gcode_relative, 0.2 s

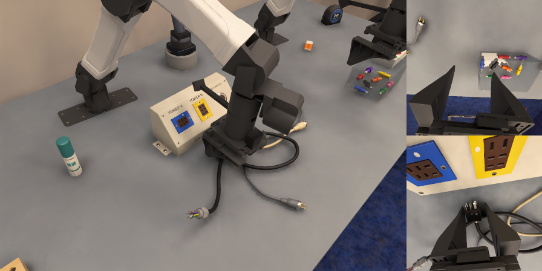R 367 -150 15, -9 -5 -99, -17 99 -4, 42. L 399 296 113, -2 -2 -100, 2 100 -2, 75. Camera 727 -456 513, -57 43 -70, 59 81 2

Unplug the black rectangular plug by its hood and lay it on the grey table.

T1 G91 G1 X3.0 Y1.4 Z12.3 A0.4 B-0.8 C0.0 S42.0
